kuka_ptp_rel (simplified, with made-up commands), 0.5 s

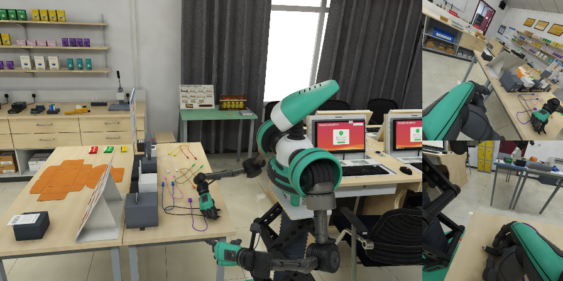R joints 10 33 -16 96 78 -93 -49, 326 -168 0, -45 9 -89, 21 98 0, 11, tips 18 28 106, 18 66 108, 6 43 74, -10 40 66, -21 39 60. L joints 1 25 32 107 95 -90 13, 397 288 217, -14 -90 -40, -99 15 1, 72, tips 15 12 123, 15 -106 124, 6 -44 74, -10 -40 67, -21 -39 60. Torso joints 302. Base. Camera 614 1160 934, -17 -92 -35, -98 17 3

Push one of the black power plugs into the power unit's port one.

R: PTP_REL {A1 0.12, A2 -0.18, A3 -0.24, A4 -0.77, A5 -0.17, A6 0.28, A7 -0.56}
R: GRIP(11.1)
L: PTP_REL {A1 0.06, A2 0.02, A3 -0.08, A4 -0.05, A5 -0.04, A6 0.03, A7 0.02}
